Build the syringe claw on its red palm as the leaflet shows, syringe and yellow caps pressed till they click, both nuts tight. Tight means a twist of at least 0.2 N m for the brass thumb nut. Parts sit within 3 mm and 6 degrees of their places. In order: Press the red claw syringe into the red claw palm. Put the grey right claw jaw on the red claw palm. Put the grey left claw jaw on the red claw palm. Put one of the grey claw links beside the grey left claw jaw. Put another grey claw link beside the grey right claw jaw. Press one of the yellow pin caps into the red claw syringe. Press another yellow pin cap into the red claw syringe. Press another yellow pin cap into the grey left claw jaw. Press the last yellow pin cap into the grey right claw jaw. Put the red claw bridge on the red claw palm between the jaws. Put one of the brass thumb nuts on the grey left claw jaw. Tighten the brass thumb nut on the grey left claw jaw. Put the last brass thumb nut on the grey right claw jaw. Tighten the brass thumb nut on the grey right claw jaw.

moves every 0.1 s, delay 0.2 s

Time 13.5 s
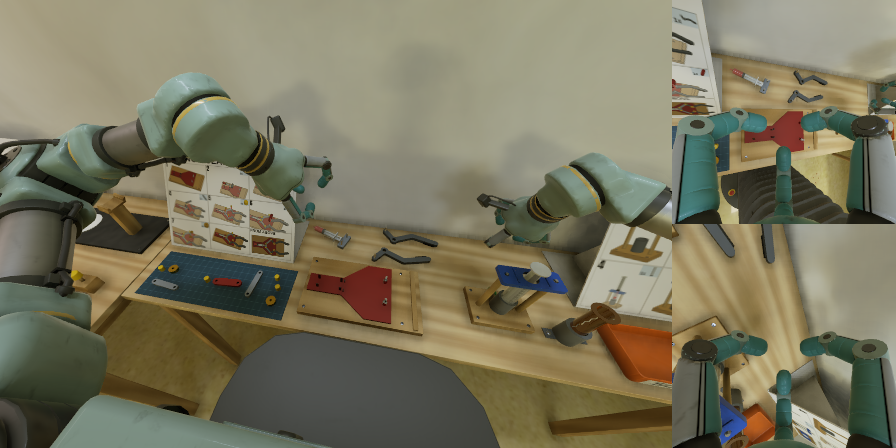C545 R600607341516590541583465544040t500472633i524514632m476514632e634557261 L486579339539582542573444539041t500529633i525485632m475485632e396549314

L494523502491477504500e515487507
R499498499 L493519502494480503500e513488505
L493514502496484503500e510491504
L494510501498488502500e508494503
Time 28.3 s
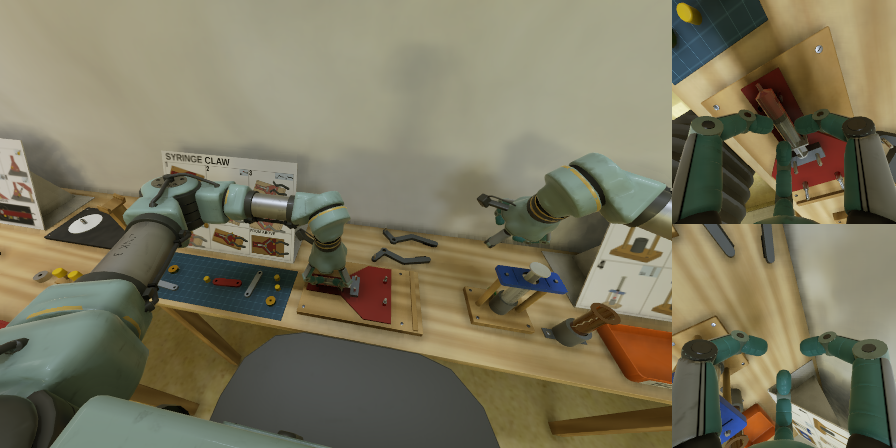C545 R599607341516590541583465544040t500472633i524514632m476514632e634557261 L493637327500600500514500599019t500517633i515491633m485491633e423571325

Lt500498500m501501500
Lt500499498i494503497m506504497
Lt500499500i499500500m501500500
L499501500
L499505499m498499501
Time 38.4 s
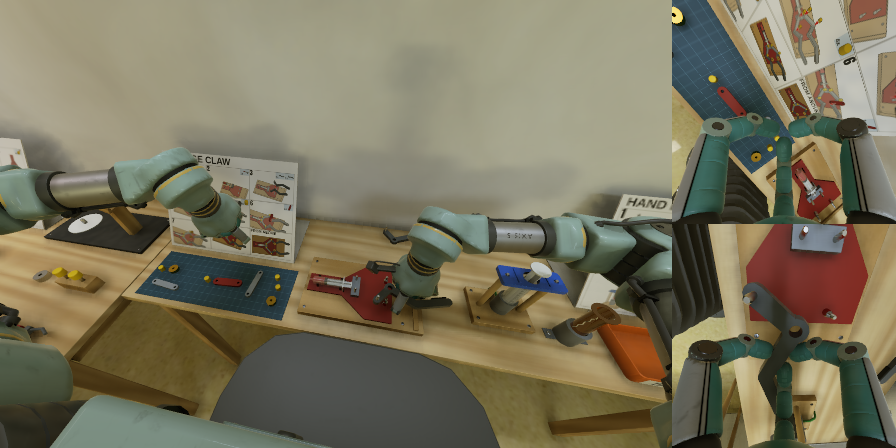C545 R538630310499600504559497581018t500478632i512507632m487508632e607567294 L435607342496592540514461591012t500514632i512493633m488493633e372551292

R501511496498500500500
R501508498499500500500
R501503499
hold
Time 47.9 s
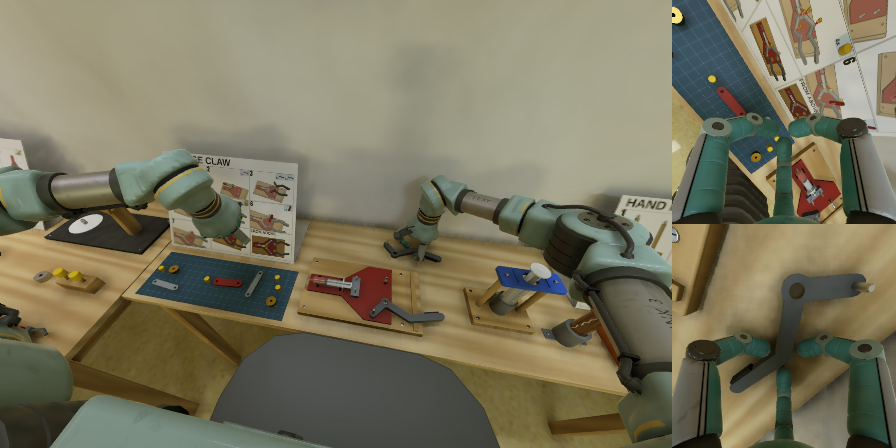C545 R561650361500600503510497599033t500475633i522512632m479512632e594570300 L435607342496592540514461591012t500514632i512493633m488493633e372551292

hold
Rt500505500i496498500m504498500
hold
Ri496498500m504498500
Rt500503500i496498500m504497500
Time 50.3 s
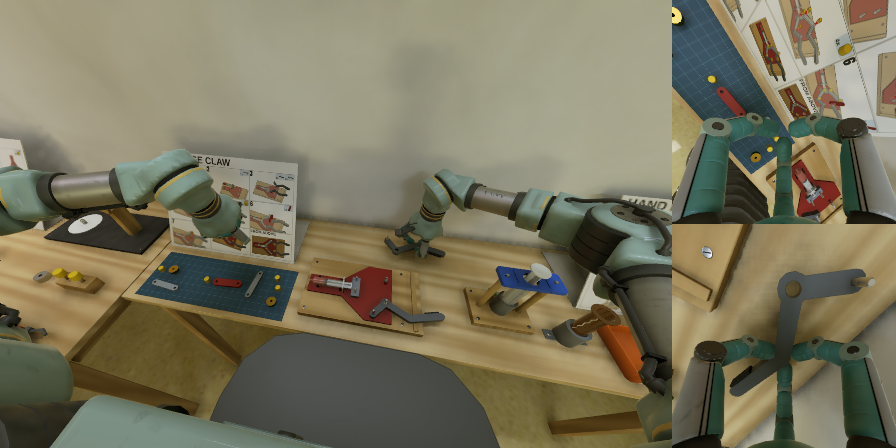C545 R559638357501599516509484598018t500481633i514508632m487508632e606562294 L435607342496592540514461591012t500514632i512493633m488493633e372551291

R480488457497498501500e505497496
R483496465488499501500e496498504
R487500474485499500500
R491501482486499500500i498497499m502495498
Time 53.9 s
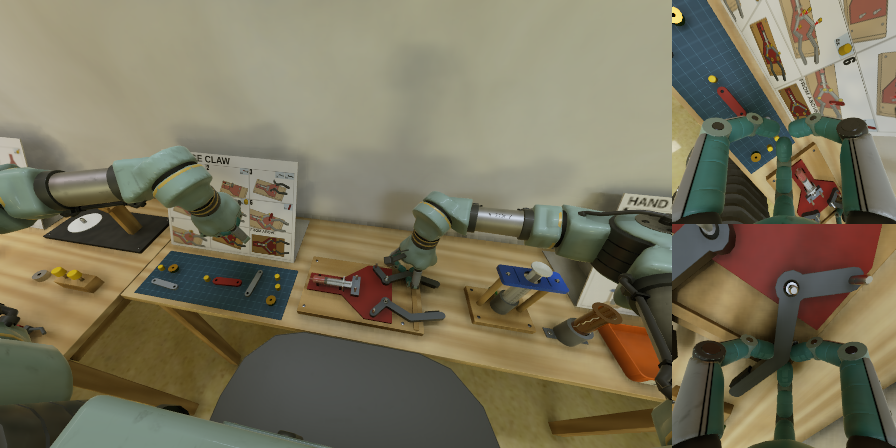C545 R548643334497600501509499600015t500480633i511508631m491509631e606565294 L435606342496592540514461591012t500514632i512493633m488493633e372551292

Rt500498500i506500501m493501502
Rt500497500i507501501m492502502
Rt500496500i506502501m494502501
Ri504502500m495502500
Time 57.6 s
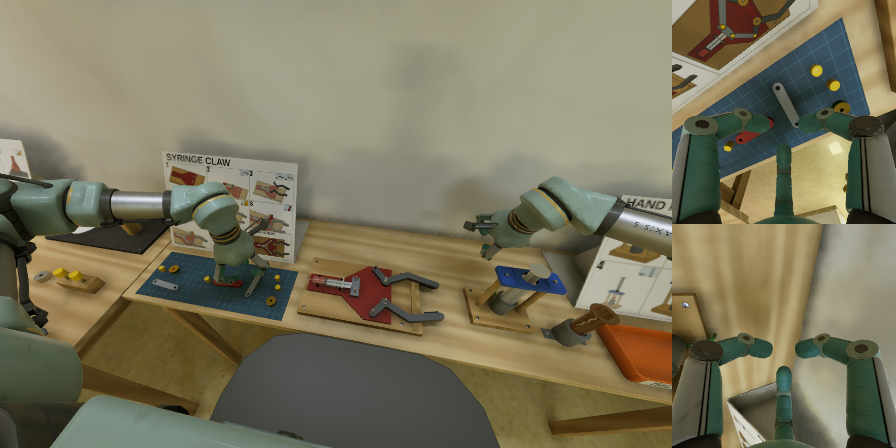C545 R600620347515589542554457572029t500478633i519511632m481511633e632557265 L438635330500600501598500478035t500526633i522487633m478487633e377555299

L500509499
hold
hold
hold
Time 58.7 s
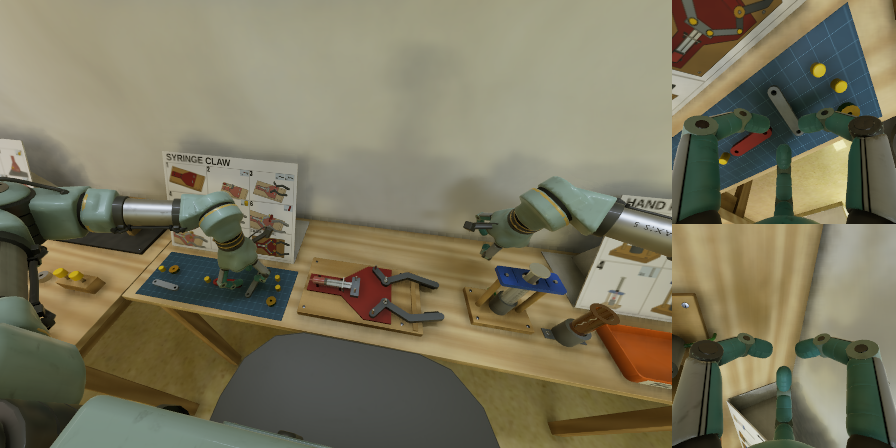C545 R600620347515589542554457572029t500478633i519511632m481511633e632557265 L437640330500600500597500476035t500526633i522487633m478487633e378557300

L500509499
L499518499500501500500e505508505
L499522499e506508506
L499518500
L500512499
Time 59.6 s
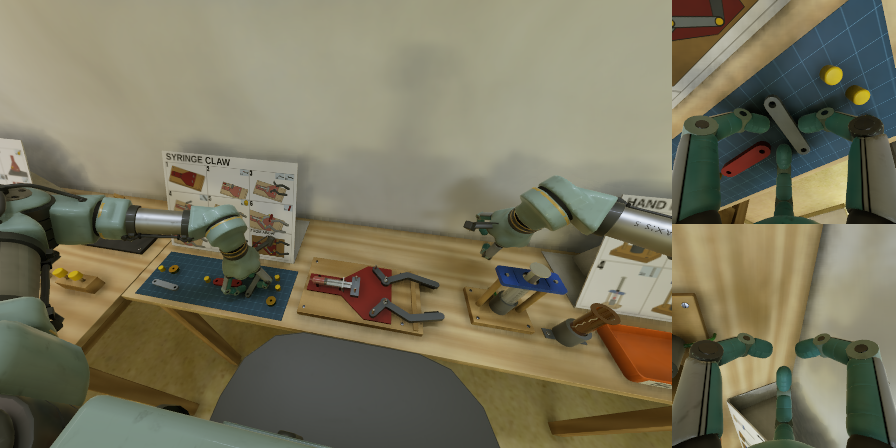C545 R600619347515589542554457572029t500478633i519511632m481511633e632557265 L437649330500600500597500475035t500526633i522487633m478487633e380561301

Lt500494500i496502500m504502500
Li496503500
Lt500494500i496503500m504503500
Li496503500m504503500
L500499499t500501500i496502500m504503500
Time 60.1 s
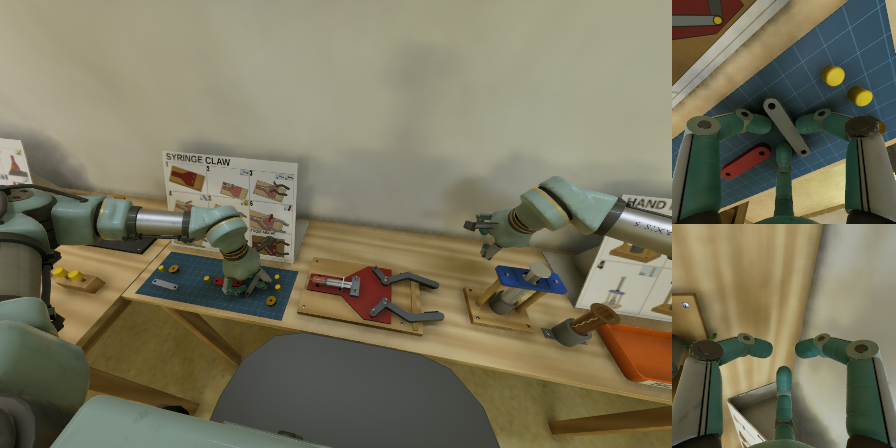C545 R600619347515589542554457572029t500478633i519511632m481511633e632557265 L437649330500600500597500475027t500521633i519489633m481489633e380561302

L500500499t500502500i499500500m505503500
Li501499500m505503500
Lt500499499i498501499m501501499
Lt500496498i495503497m502501498
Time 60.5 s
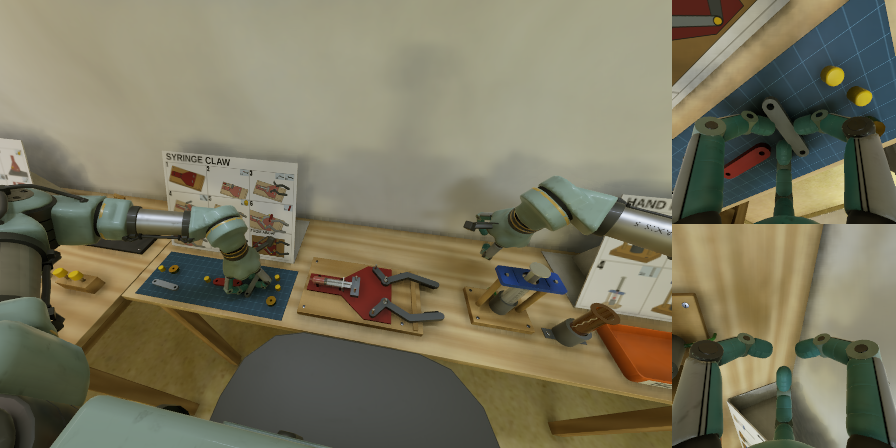C545 R600619347515589542554457572029t500478633i519511632m481511633e632557265 L437650330500600500597500475023t500521633i516490633m485491633e380561302

Lt500495498m502501498
L500499499i496503498m502502498
Lm502503498
Li499503499
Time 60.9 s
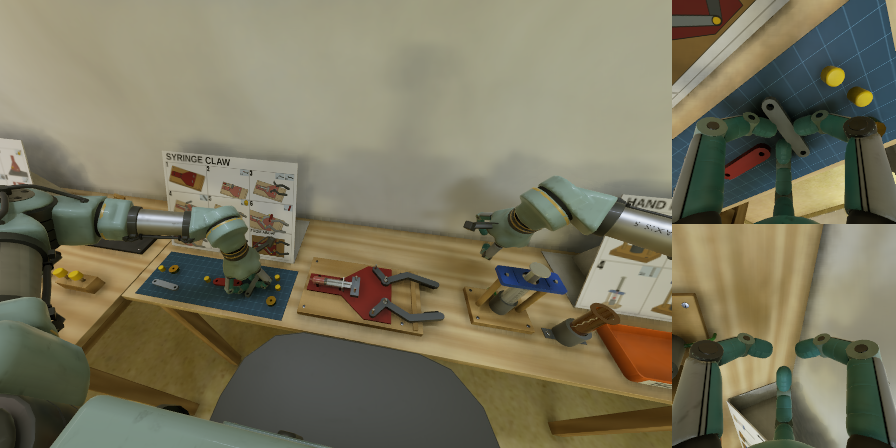C545 R600619347515589542554457572029t500478633i519511632m481511633e632557265 L437650330500600500597500475019t500520632i514491631m486491632e380561302

hold
hold
L501486499501500500500
L504473499503501499500
L517467499508505498500
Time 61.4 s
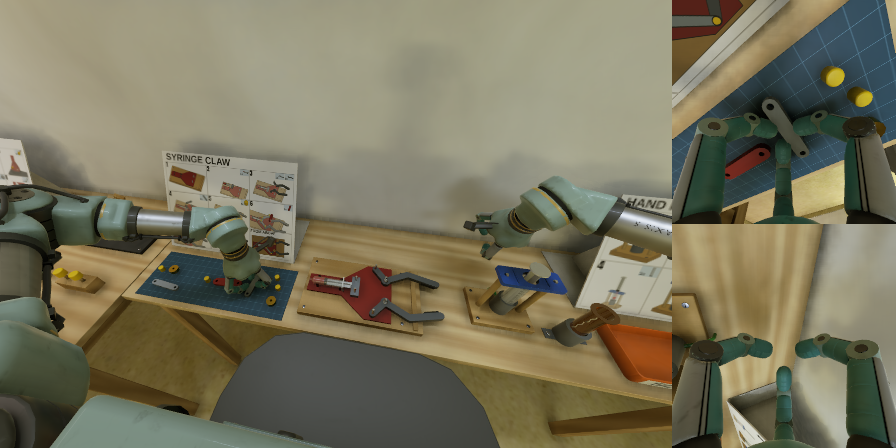C545 R600619347515589542554457572029t500478633i519511632m481511633e632557265 L437650330500600500597500475019t500520632i514491631m486491632e380560301

L531470498513508498500i499503499m501504498
L540475498517511498500
L544477499518511498500
L547479500517512498500
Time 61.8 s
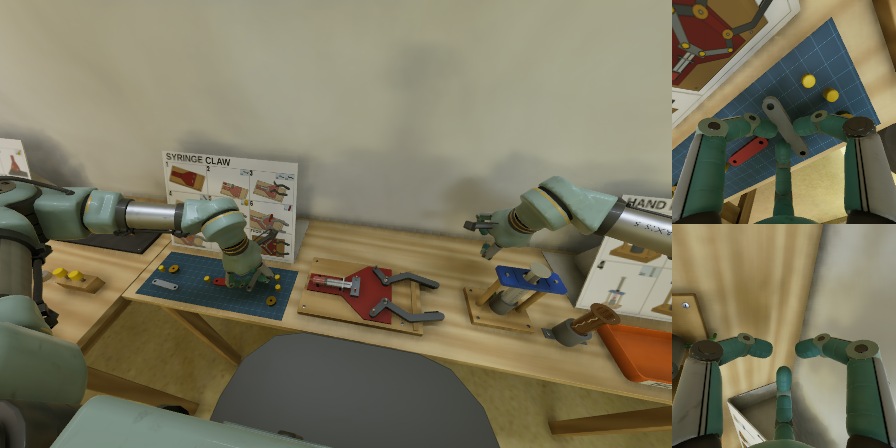C545 R601619347515589542554457572029t500478633i519511632m481511633e632557265 L445638330502599512595501468019t500520632i514491631m486491632e381556303

L551481500516513499500
L555485500513515499500
L559489501510516499500
L561493502504516500500e555494530
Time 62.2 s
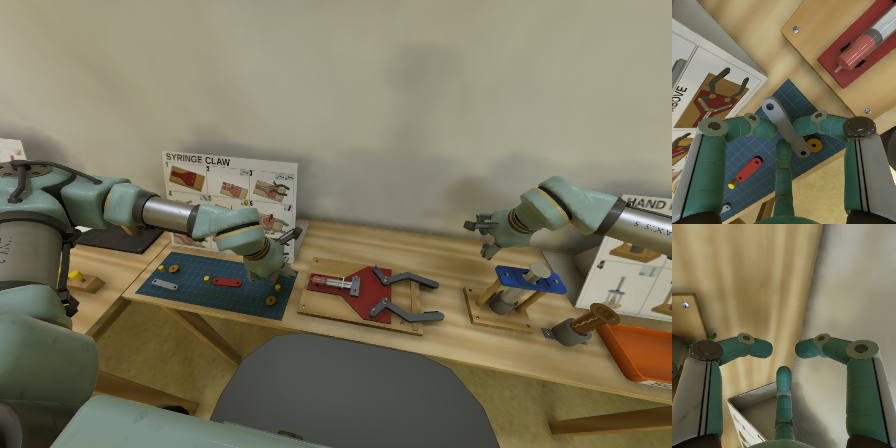C545 R600619347515589542554457572029t500478633i519511632m481511633e632557265 L463631331508594532588509454019t500520632i513491631m486492632e394554314

L562496502500516501500
L560498502494516504500i500504499m501504499
L557499502490515507500
L550498503488513508500
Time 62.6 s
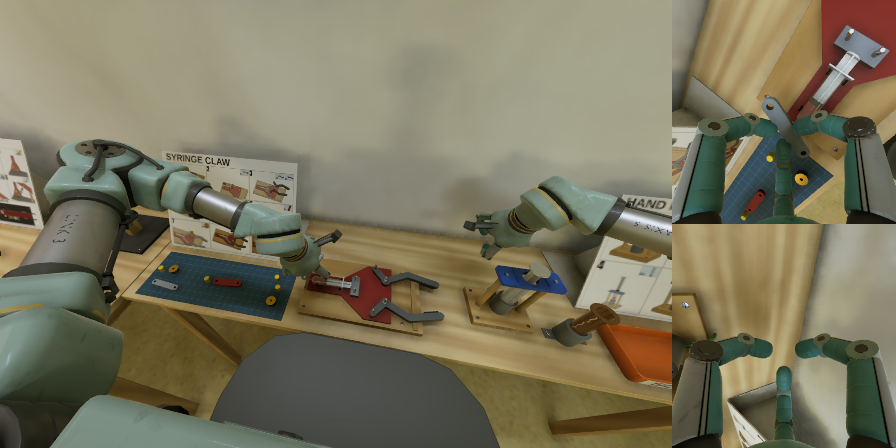C545 R600620347515589542554457572029t500478633i519511632m481511633e632557265 L487629333514593534577512437019t500520632i513491631m486492632e416552324

L543498503487511508500
L536498502487509508500
L531498501488508507500
L526499501490507505500
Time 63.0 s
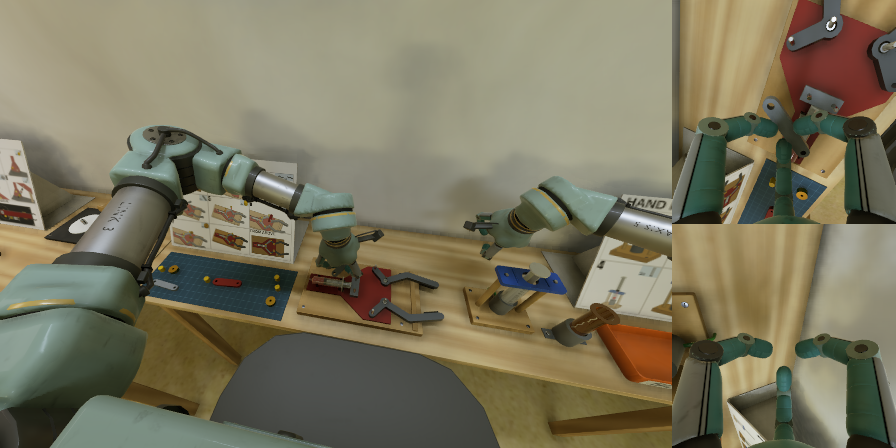C545 R600620347515589542554457572029t500478633i519511632m481511633e632557265 L505629334508598517564508424019t500520632i514492632m486492632e436550329

L522502501491506504500
L515508500494505503500
L509512500496503502500
L503512499
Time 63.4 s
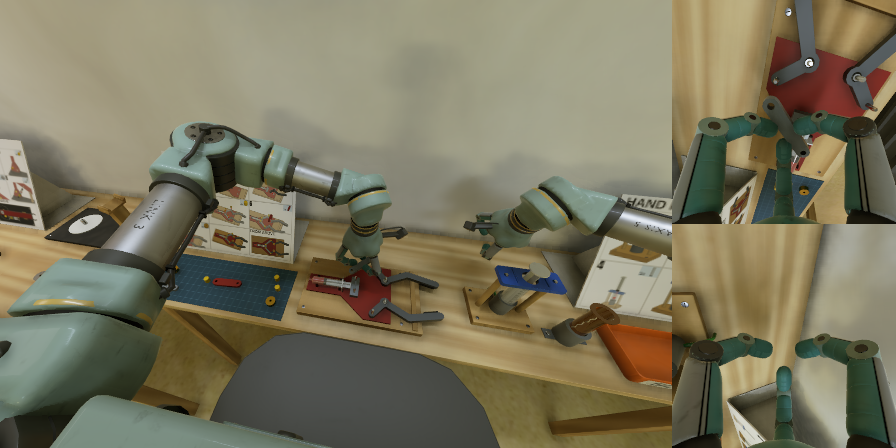C545 R600620347515589542554457572029t500478633i519511632m481511633e632556265 L515630334501600503556501417019t500520632i514492632m486492632e448551329

L500508500
L499504499
hold
hold
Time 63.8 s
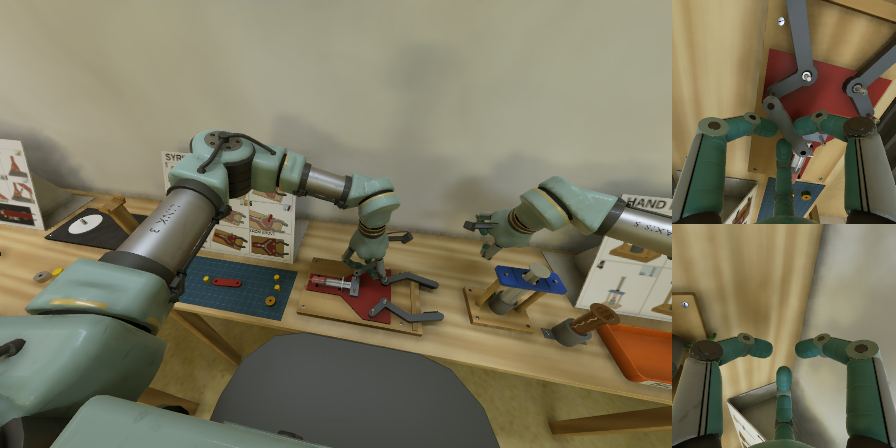C545 R600620347515589542554457572029t500478633i519511632m481511633e632556265 L517634334500600500555500416019t500520632i514492632m486492632e450553329

hold
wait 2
L497499499
hold
hold
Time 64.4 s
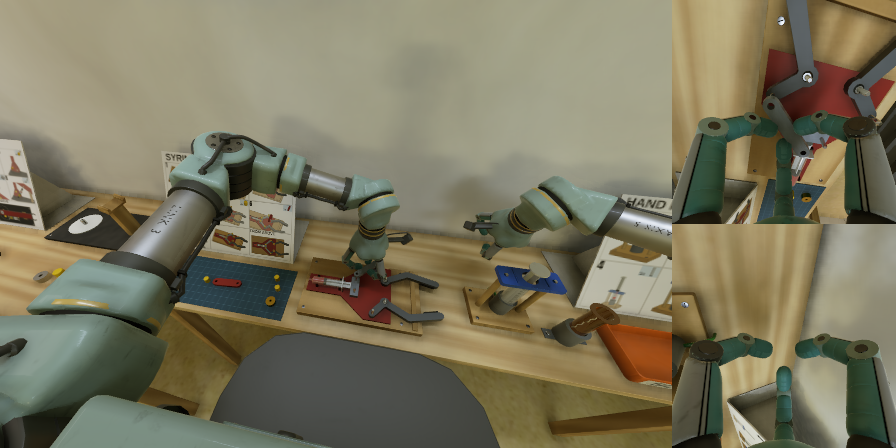C545 R600620347515589542554457572029t500478633i519511632m481511633e632556265 L517634334500600500555500416019t500520632i514492632m486492632e450553329

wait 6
L500502500501501500500
L500505500502501499500
L499507500502501499500
L499506500
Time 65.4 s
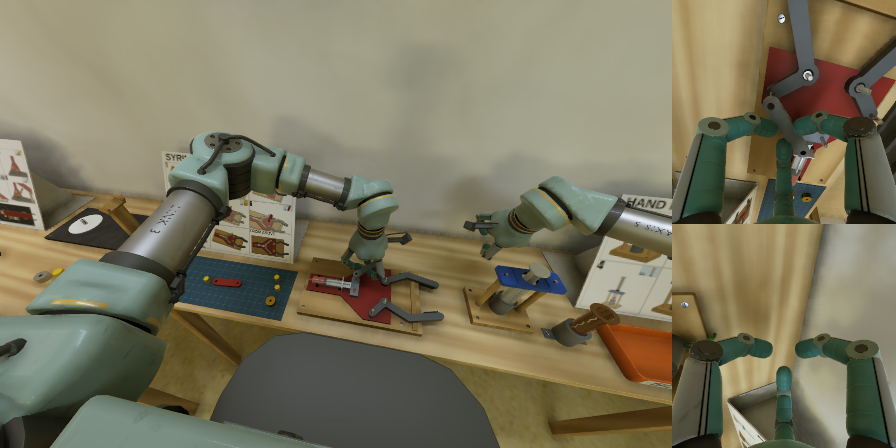C545 R600620347515589542554457572029t500478633i519511632m481511633e632557265 L517635334500600501554501416019t500520632i514492632m486492632e450554329

L499504500
L499502499
hold
hold
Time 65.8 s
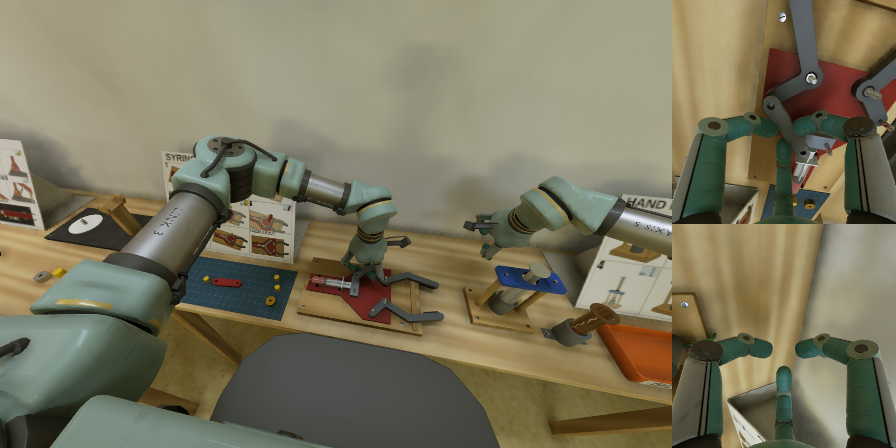C545 R600620347515589542554457572029t500478633i519511632m481511633e632556265 L517638335501600502554502416019t500520632i514492632m486492632e450556329

L499499499
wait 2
L499503499t500491494i494507495m507507494
L499507499t500484490i486512488m515512487
L499507499t500480486i480515481m520515480
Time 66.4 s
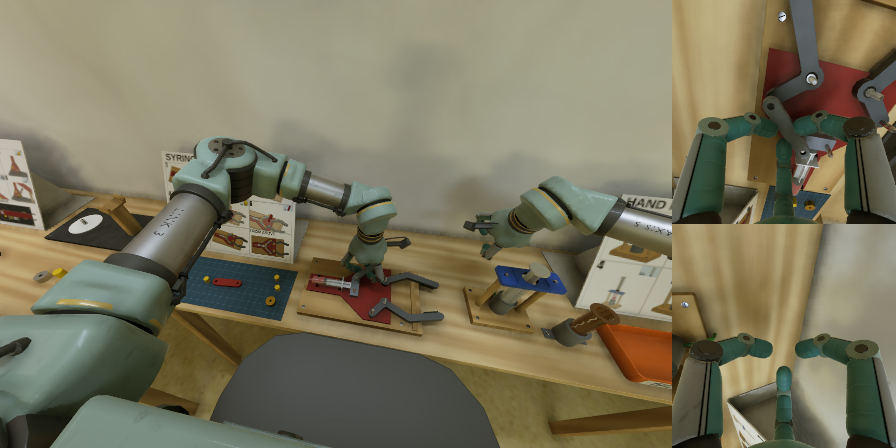C545 R600620347515589542554457572029t500478633i519511632m481511633e632556265 L517638334501600502554502416018t500520632i514492632m486492632e450556329

L499505499t500484490i485511487m514511487
Lt500495497i499504498m500503498
Lt500502501i507499503m493499503
Lt500504501i508498503m492498503
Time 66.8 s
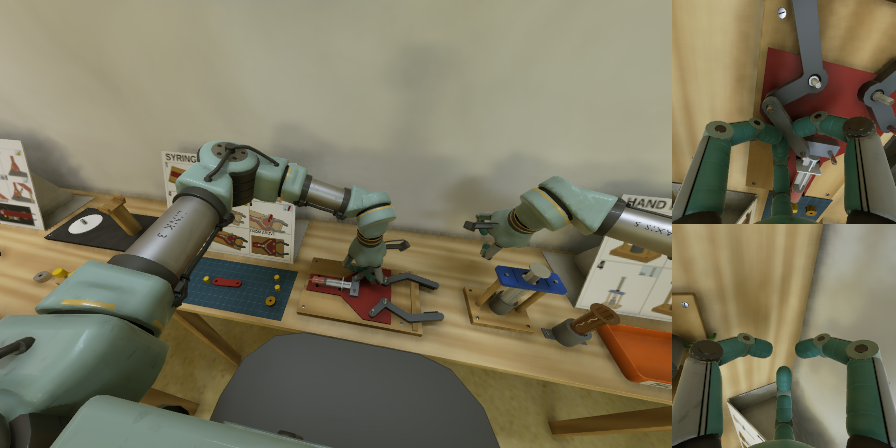C545 R600620347515589542554457572029t500478633i519511632m481511633e632556265 L517641334501600502554502416010t500519631i507492629m494492629e450558329

Lt500505501i509498502m491498503
Li507499501m493499501
Lt500501500i505499501m494498501
Li504499501
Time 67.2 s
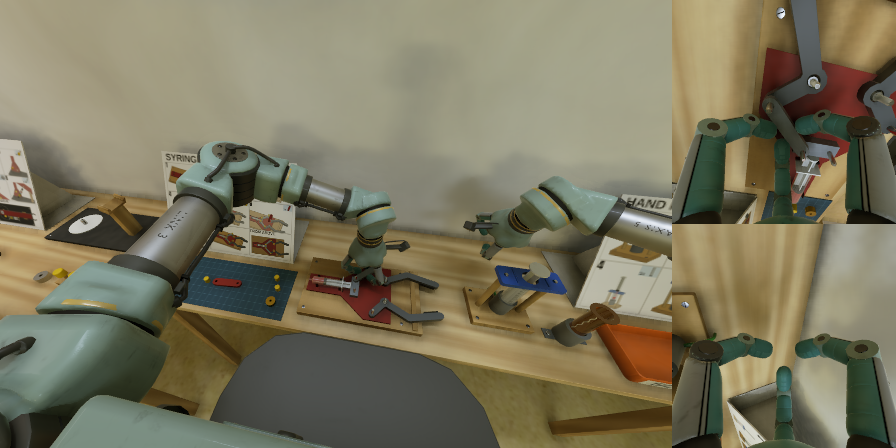C545 R600620347515589542554457572029t500478633i519511632m481511633e632557265 L517641334501600502554502416024t500524632i515490631m485490631e450558329

Lt500499500m497499501
hold
L498496499t500503501i504498501m496498501
L497482499t500503500
L493469499501498500500
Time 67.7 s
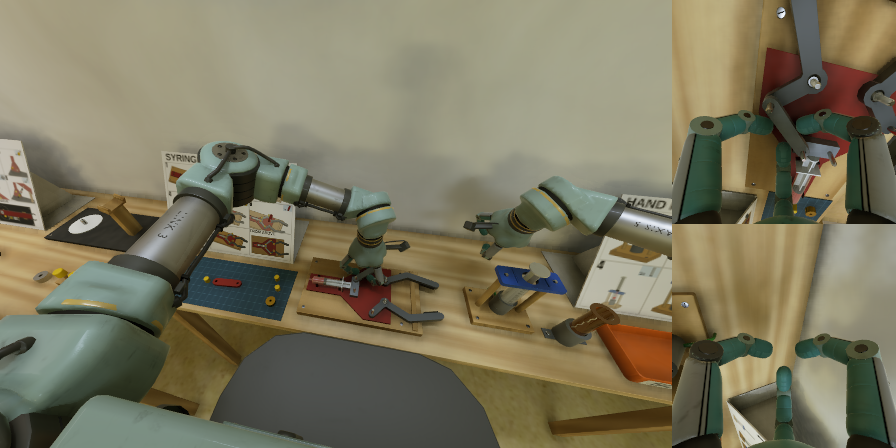C545 R600620347515589542554457572029t500478633i519511632m481511633e632557265 L517641334501600502554502416029t500523632i519489632m481489632e450558329

L482471498504492498500
L469483496507485497500m499500500
L460493496508482496500
L458497496508481495500
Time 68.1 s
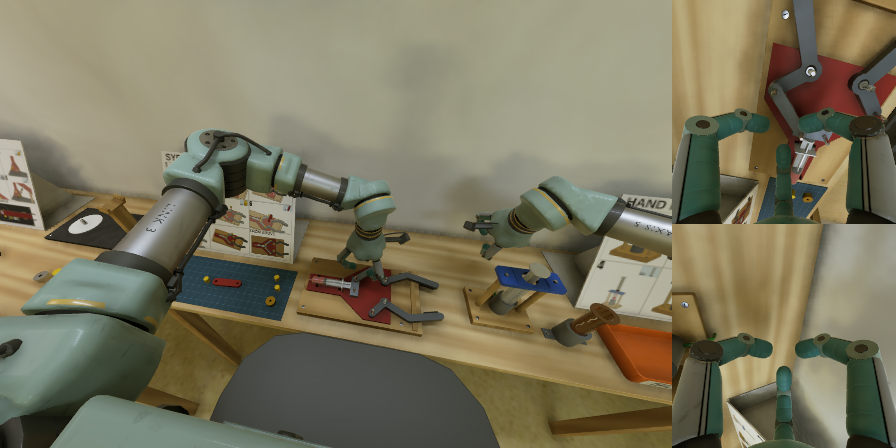C545 R600620347515589542554457572029t500478633i519511632m481511633e631556265 L513632334502600506559504420035t500526632i522487633m478487633e442551329

L458499496508481495500
L459500496508481495500
L459499496507481494500
L459499496507481493500
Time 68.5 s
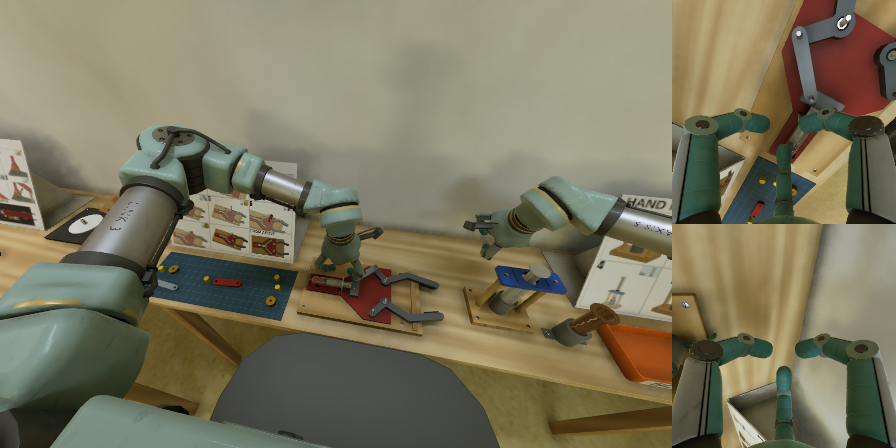C545 R600619347515589542554457572029t500478633i519511632m481511633e632557265 L498631333505598518578507437036t500526632i522487633m477487633e426551327

L458499496507481493500
L458500496507481493500
L457500496506481493500
L456500496505481493500
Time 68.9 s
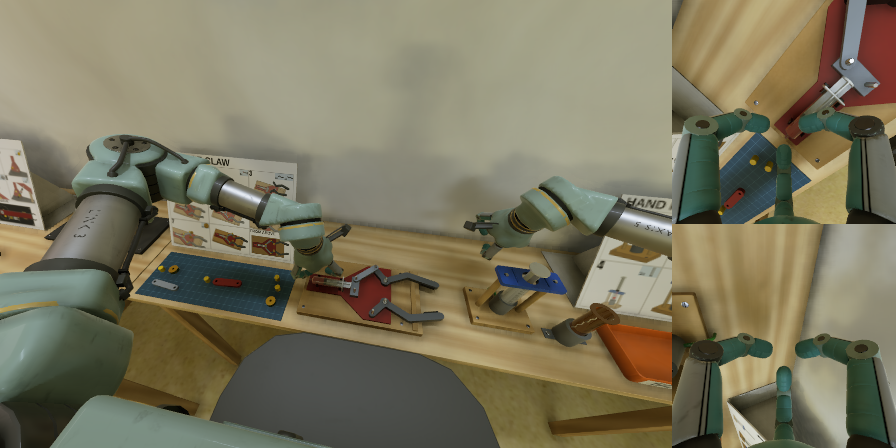C545 R600620347515589542554457572029t500478633i519511632m481511633e632557265 L482631332508595529591504460036t500526632i522487633m477487633e409554322

L455499496503480494500
L455499496502480495500
L455499496501479497500
L455499496500479498500
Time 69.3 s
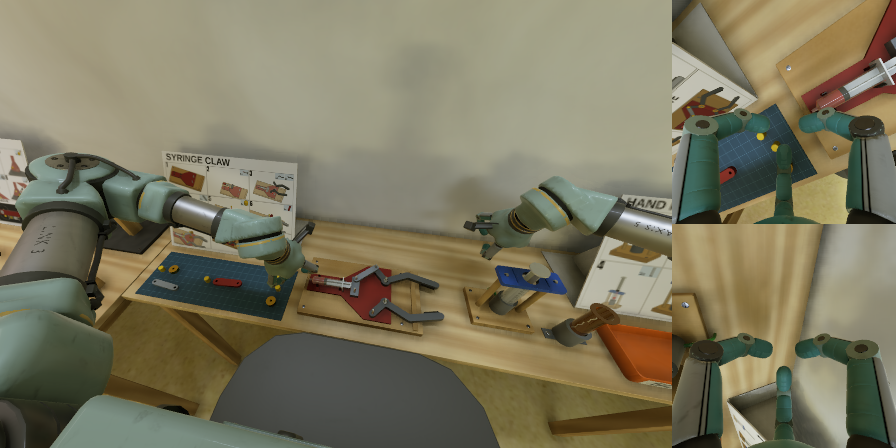C545 R600620347515589542554457572029t500478633i519511632m481511633e632557265 L466631331508593536599497485036t500526632i522487633m477487633e392557312

L455499497499479498500
L455499497499479497500
L455499497500479497500
L455499496500479497500
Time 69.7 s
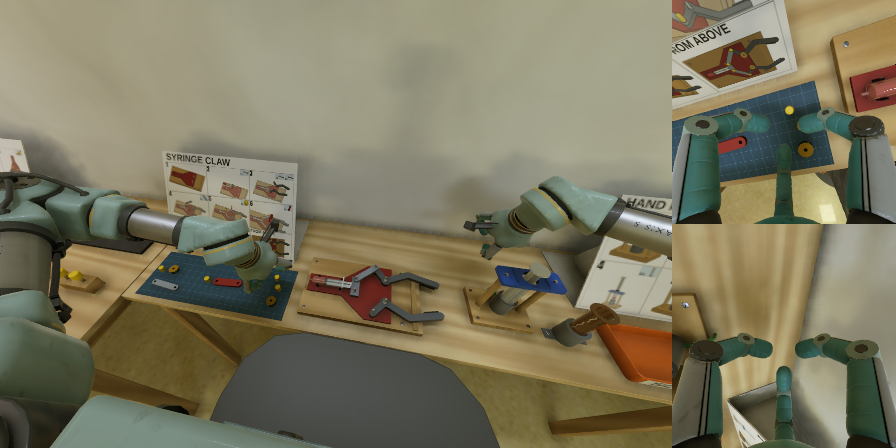C545 R600620347515589542554457572029t500478633i519511632m481511633e632557265 L449631330501593537599494512036t500526632i522487633m477487633e379558300

L455499497500479497500
L455499497499479497500
L456499497498479496500
L457499497496480495500
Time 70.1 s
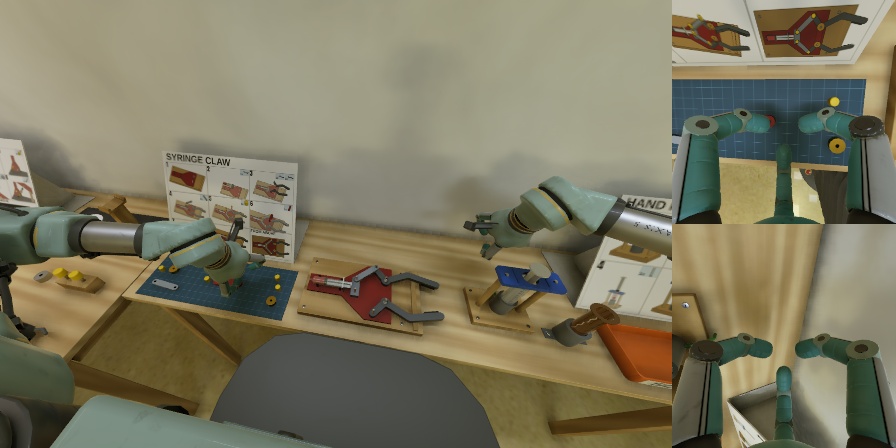C545 R600619347515589542554457572029t500478633i519511632m481511633e632557265 L431632329495593537591489539036t500526632i522487633m477487633e368559286

L458500497494481493500
L459500498493481493500
L460500498492481493500
L460500498492482494500
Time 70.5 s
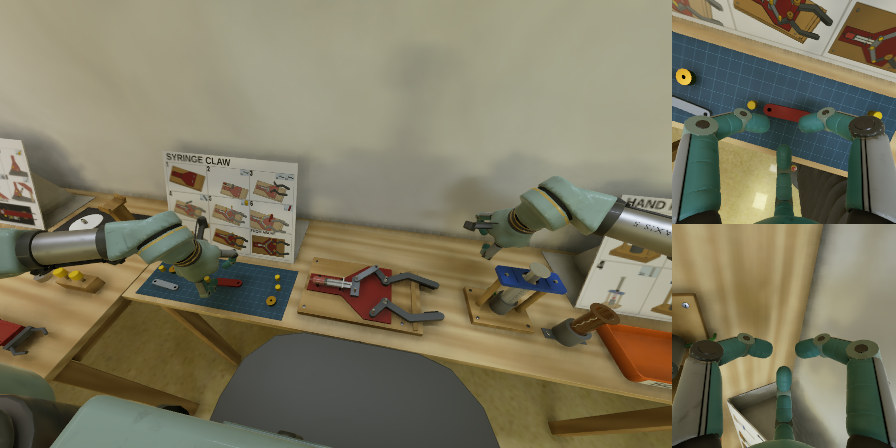C545 R601619347515589542554457572029t500478633i519511632m481511633e632557265 L415632328494595529577486562036t500526632i522487633m477487633e360559272

L460500498492482494500
L461500498491482495500
L462500498491482496500
L464500498492483496500
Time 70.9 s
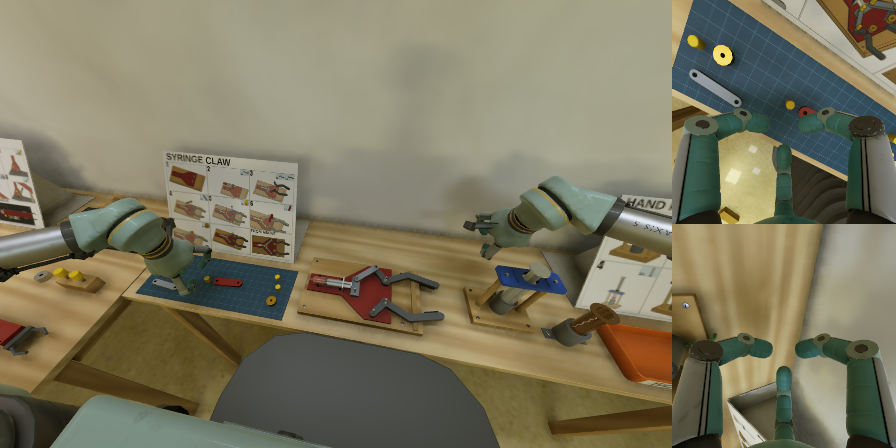C545 R601619347515589542554457572029t500478633i519511632m481511633e632557266 L399633327496598517558488580036t500526632i522487633m477487633e358559263

L467500498493484497500
L471500498494486498500
L476502498494488499500
L480506498495490499500
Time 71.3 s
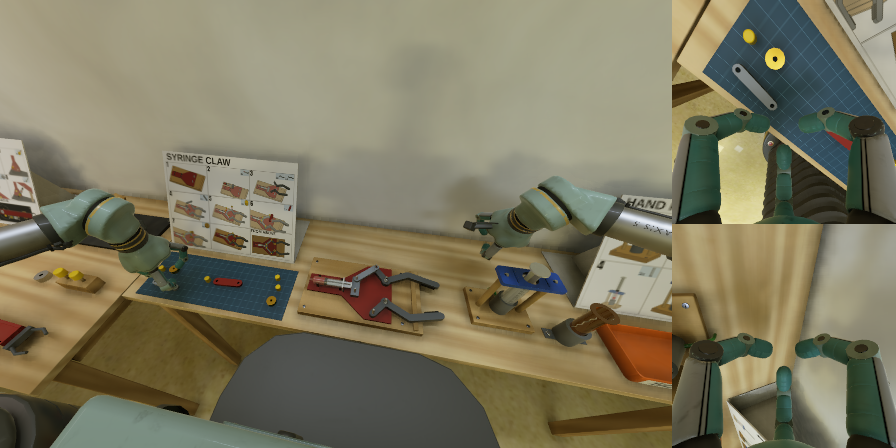C545 R601619347515589542554457572029t500478633i519511632m481511633e632557266 L386633326499600506538495592036t500526632i522487633m477487633e357559260

L487511499497493500500
L493513499
L497511499499499500500
L499508498
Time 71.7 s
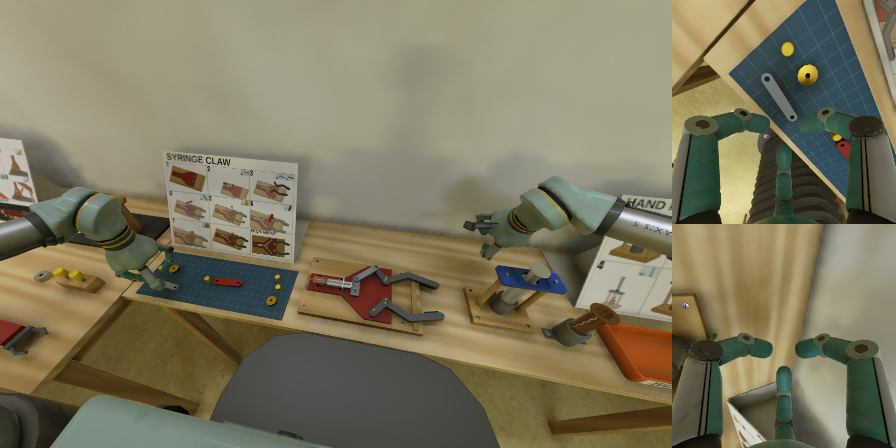C545 R601619347515589542554457572029t500478633i519511632m481511633e632557266 L379637326500600500527500596036t500526632i522487633m477487633e357559261

hold
L501500499
hold
hold
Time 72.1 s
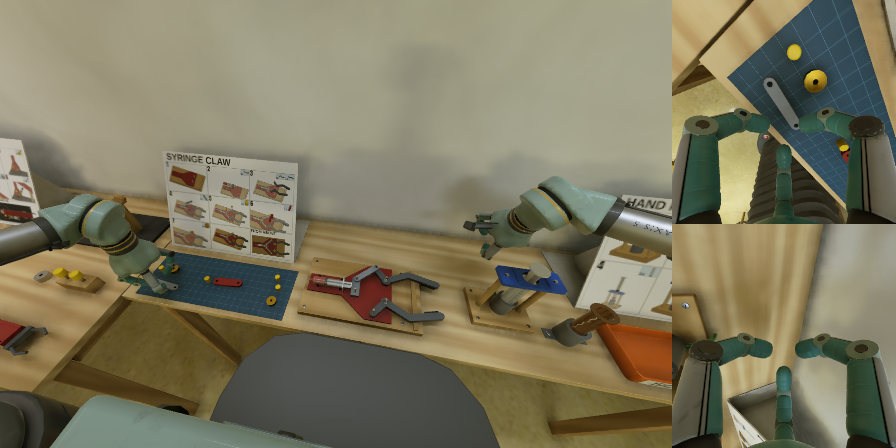C545 R601619347515589542554457572029t500478633i519511632m481511633e632557266 L378640326500600499527501596036t500526632i522487633m477487633e357560262

hold
hold
L502498499
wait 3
L502509499
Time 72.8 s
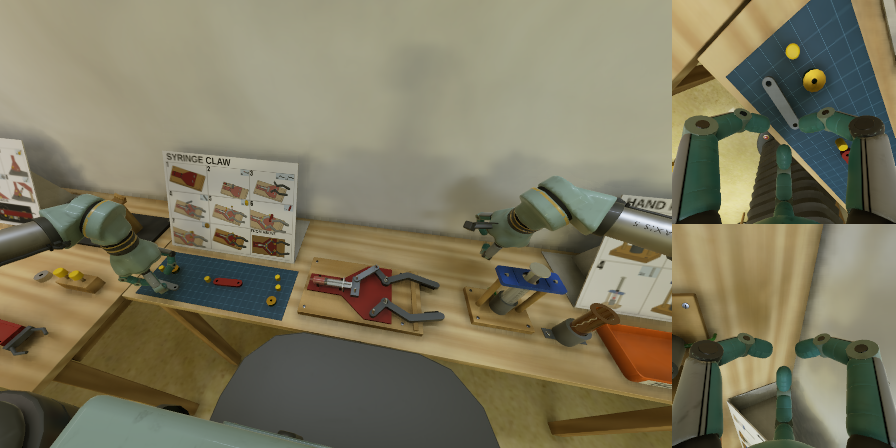C545 R601619347515589542554457572029t500478633i519511632m481511633e632557266 L379640326500600500527500596036t500526632i522487633m477487633e357560262

L503518499501500500500
L503522498
L502519499
L501513498
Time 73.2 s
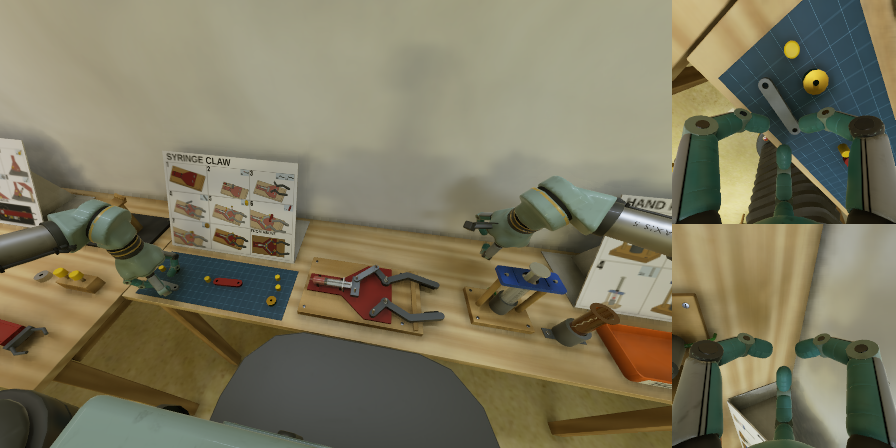C545 R601619347515589542554457572029t500478633i519511632m481511633e632557266 L380645326500600500527500596036t500526632i522487633m477487633e358560263

L501507499
L501502499
L501500499
L500499499
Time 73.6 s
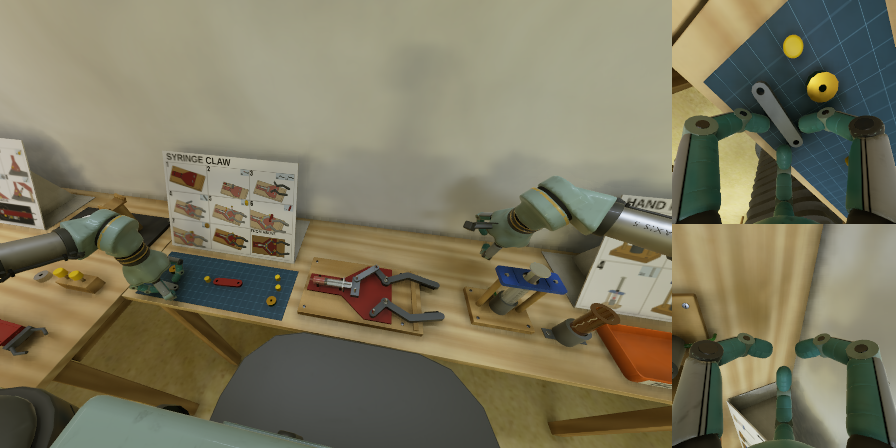C545 R601619347515589542554457572029t500478633i519511632m481511633e632557265 L380649326500600500527500596036t500526632i522487633m477487633e358561265

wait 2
Li501500500
Lt500496501i496502500m504502500
Lt500495501
Lt500495500i495502500m504503500
Lt500496500i496503500m504503500
Lt500497500i496503500m505503500
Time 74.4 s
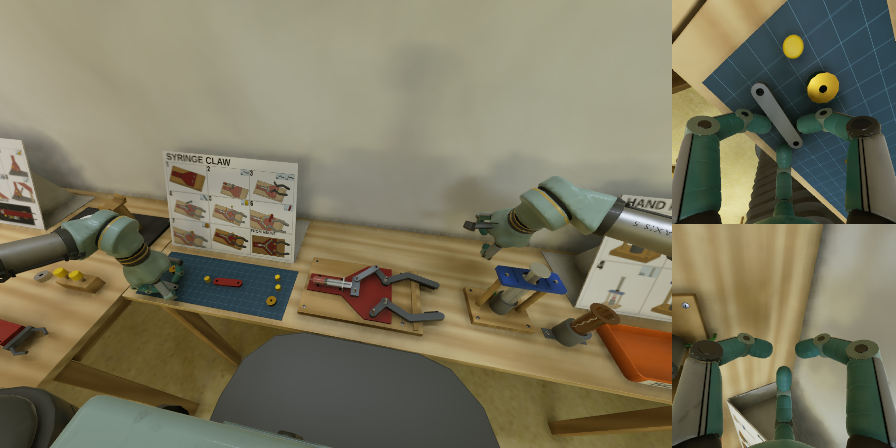C545 R601619347515589542554457572029t500478633i519511632m481511633e632557266 L380650326500600500527500596029t500522633i519489633m480489633e358561265

Lt500497500i496503500
L501499499t500502500i495503500m500500499
Lt500502499i497502499
Lt500498498i498502498m503502498
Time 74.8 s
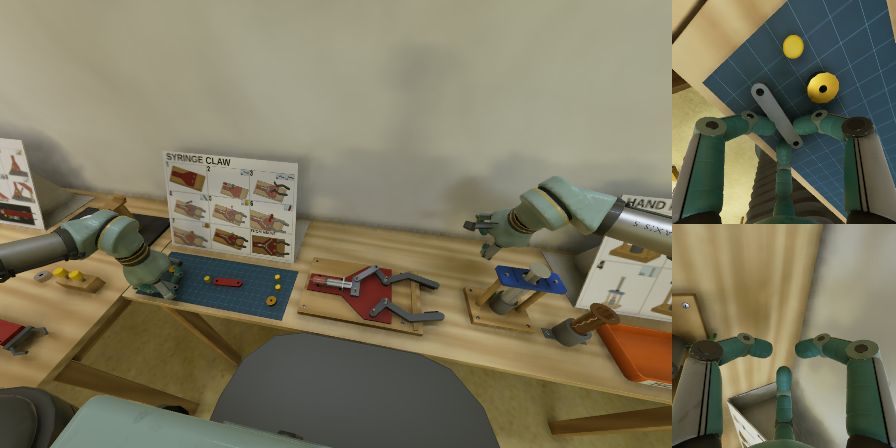C545 R601619347515589542554457572029t500478633i519511632m481511633e632557266 L380649326500600500527500596021t500520633i515491633m484491633e358561265

Lt500494497i497502497m506504497
Li498502498
L500499499m504503498
Lt500497499i498503498m502503499
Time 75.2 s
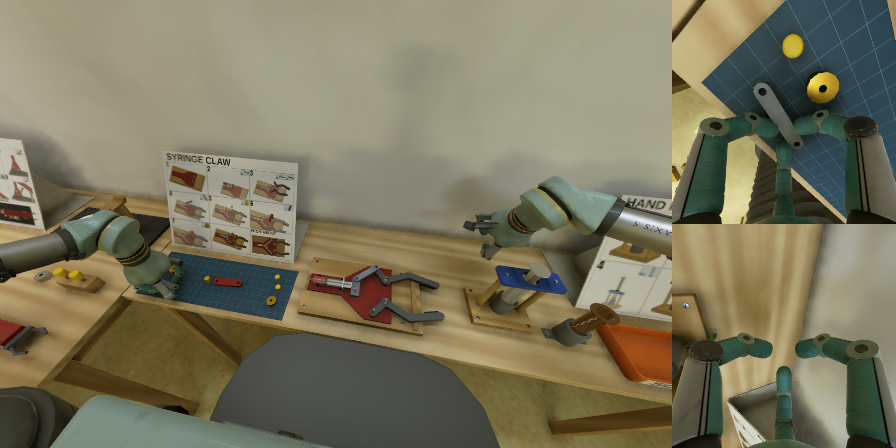C545 R601619347515589542554457572029t500478633i519511632m481511633e632557265 L380650326500600500527500596018t500520632i513492632m486491631e358561265

hold
L500500499m501503499
hold
hold
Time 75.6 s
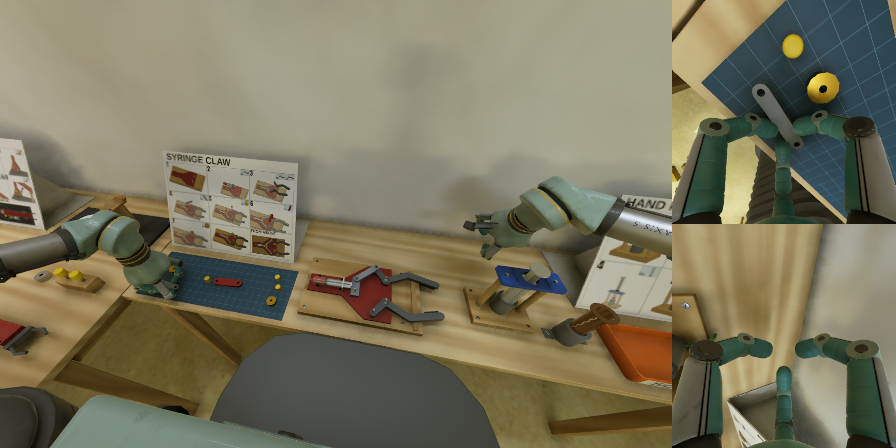C545 R601619347515589542554457572029t500478633i519511632m481511633e632557266 L380650326500600500527500596018t500520632i513492632m487491631e358561265

L500499499
Li499504499m501504499
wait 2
L502487499
L506475498501500501500
L523469496504503501500
L542473492506506502500
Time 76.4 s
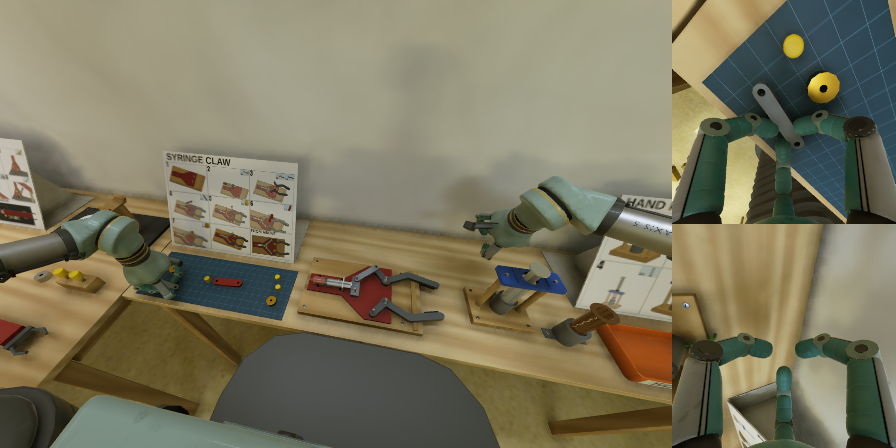C545 R601619347515589542554457572029t500478633i519511632m481511633e632557265 L380647326500600500527500596018t500520633i513492632m487492632e358560263

L555478491507508503500
L559481491508508503500
L560482491508508503500
L560483492508508502500
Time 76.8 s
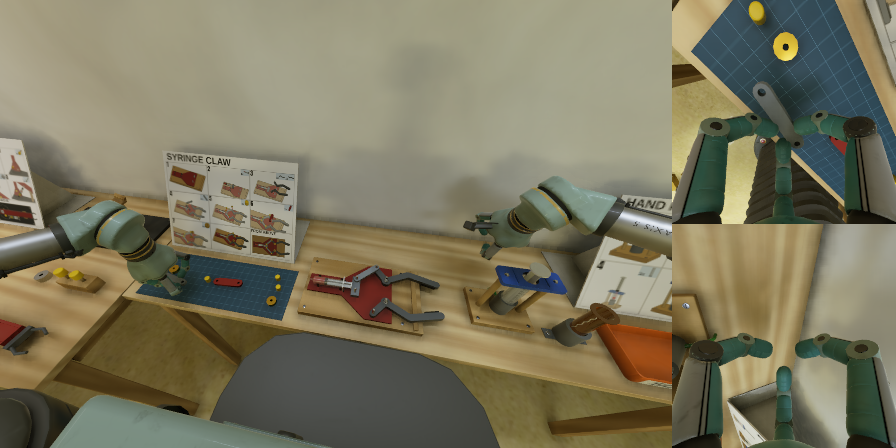C545 R601619347515589542554457572029t500478633i519511632m481511633e632557266 L395638324497600508534493594018t500520633i513492632m487492632e358560264

L560485495507508502500
L560487499505508502500e523501551
L560490506503508501500
L559493512502508500500
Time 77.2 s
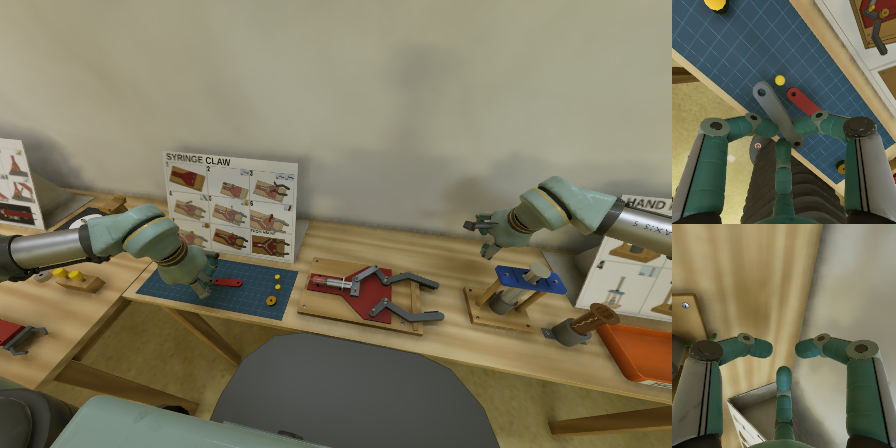C545 R601619347515589542554457572029t500478633i519511632m481511633e632557266 L418632322495598519544485589018t500520633i513492632m487492632e363561278

L559497514500509499500
L559499512498509498500
L558499500497508497500
L556498487497508497500
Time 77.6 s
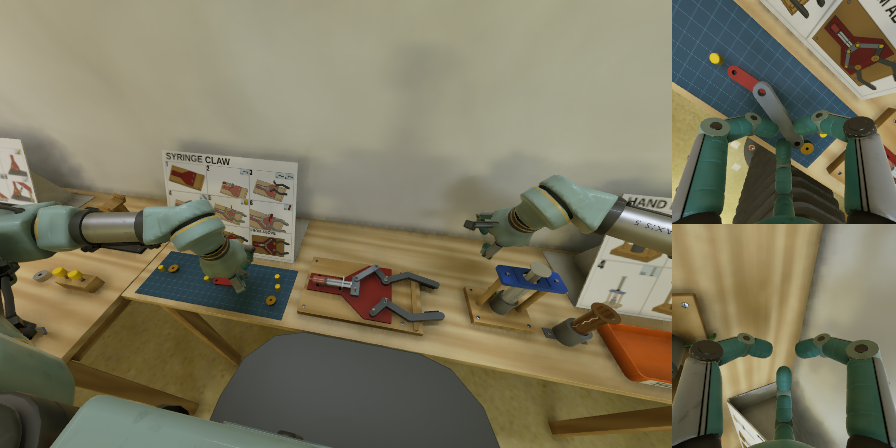C545 R600619347515589542554457572029t500478633i519511632m481511633e632556265 L441630327497598521554484583018t500520633i513492632m487492632e377561299

L554498474498508497500
L553497469498508498500
L554498470497508499500
L555498475496508500500e560502533
